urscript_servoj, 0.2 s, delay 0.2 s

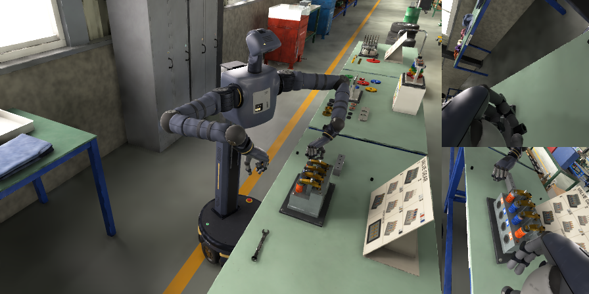R joints 97 81 -88 99 124 -79 -58, 450 -365 1088, 0 0 -100, 24 97 0, 24, tips 15 27 124, 23 66 126, 7 66 126, -10 40 66, -21 39 59. L joints 87 59 -113 116 -61 39 81, 406 137 906, 31 -24 -92, 57 82 -2, 4, tips 17 -31 106, 19 -55 109, 7 -44 67, -10 -42 60, -21 -40 54. Torso joints 727. Base. Camera 1140 -1125 1823, -65 55 -53, 63 77 3
servoj([1.6884, 1.4072, -1.5346, 1.7249, 2.1592, -1.3705, -1.0190]) # right
rq_move(192) # right
set_thumb([0.015, 0.027, 0.124]) # right
set_index([0.023, 0.066, 0.126]) # right
set_middle([0.007, 0.066, 0.126]) # right
set_ring([-0.010, 0.040, 0.066]) # right
set_little([-0.021, 0.039, 0.059]) # right
servoj([1.5234, 1.0282, -1.9766, 2.0203, -1.0577, 0.6821, 1.4078]) # left
rq_move(246) # left
set_thumb([0.017, -0.031, 0.106]) # left
set_index([0.019, -0.055, 0.109]) # left
set_middle([0.007, -0.044, 0.067]) # left
set_ring([-0.010, -0.042, 0.060]) # left
set_little([-0.021, -0.040, 0.054]) # left
set_torso([0.727])
set_base([0.000, 0.000, 0.0000])

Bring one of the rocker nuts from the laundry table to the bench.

rq_move(193) # right
set_thumb([0.015, 0.028, 0.124]) # right
set_middle([0.007, 0.066, 0.125]) # right
servoj([1.3713, 1.1130, -1.8922, 2.0337, -0.9814, 0.5945, 1.0671]) # left
rq_move(252) # left
set_thumb([0.017, -0.031, 0.105]) # left
set_index([0.019, -0.052, 0.107]) # left
set_ring([-0.010, -0.042, 0.059]) # left
set_little([-0.021, -0.041, 0.053]) # left
set_base([0.000, 0.000, 0.0001])
